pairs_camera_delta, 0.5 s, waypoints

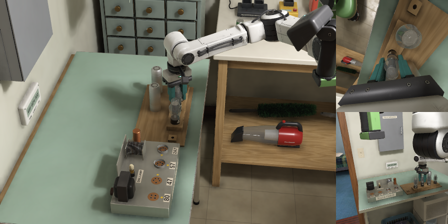R 35 -54 1997, 2 79 61, -88 30 -36, 36. Base. Camera 1270, -1 -79 -61

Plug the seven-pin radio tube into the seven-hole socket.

position x=-1 y=-60 z=-49 rotation rx=-0.3 ry=-26.6 rz=-20.4 grip=-36 | base forward=+0 left=+0 turn_left=+0.0
